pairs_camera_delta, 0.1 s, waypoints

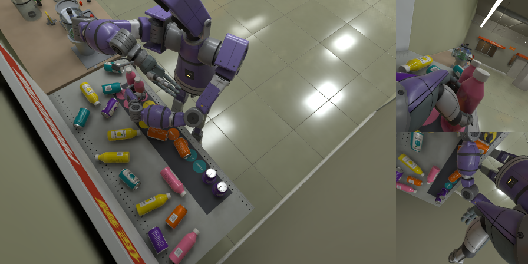R -98 -154 865, 75 62 -23, 18 16 97, 77, tips 15 1 125, 21 93 126, 4 93 126, -13 93 121. L -333 -240 1348, 31 -45 84, 89 45 -9, 52, tips 16 -11 125, 21 -79 126, 4 -78 126, -13 -72 121. Base. Camera 1214, 7 -42 -90

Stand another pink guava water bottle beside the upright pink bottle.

R: position x=+0 y=+1 z=+0 rotation rx=-0.1 ry=+0.3 rz=+0.3 grip=-1 thumb thumb_x=+0 thumb_y=+0 thumb_z=+0 index index_x=+0 index_y=+0 index_z=+0 middle middle_x=+0 middle_y=+0 middle_z=+0 ring ring_x=+0 ring_y=+0 ring_z=+1 | L: position x=-3 y=+5 z=-6 rotation rx=-0.2 ry=+0.1 rz=+0.4 grip=+13 thumb thumb_x=-1 thumb_y=+7 thumb_z=+0 index index_x=+0 index_y=-10 index_z=+0 middle middle_x=+0 middle_y=-10 middle_z=+0 ring ring_x=+0 ring_y=-14 ring_z=+0 | base forward=+0 left=+0 turn_left=+0.0
